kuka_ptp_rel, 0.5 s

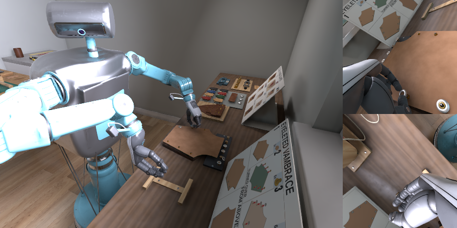R joints 114 52 -105 131 60 -76 -96, 528 -214 162, 94 0 -34, -34 0 -94, 12, tips 15 34 124, 21 60 125, 4 61 125. L joints 40 59 -37 125 52 -67 22, 474 233 38, 0 0 -100, -88 48 0, 4, tips 18 -32 107, 19 -60 108, 7 -44 65. Torso joints 230. Base. Camera 717 -557 569, -37 79 -49, 90 43 1

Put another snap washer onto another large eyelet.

L: PTP_REL {A1 -1.58, A2 -0.33, A3 -0.62, A4 -1.01, A5 -1.58, A6 1.85, A7 -0.41}
L: GRIP(0.0)
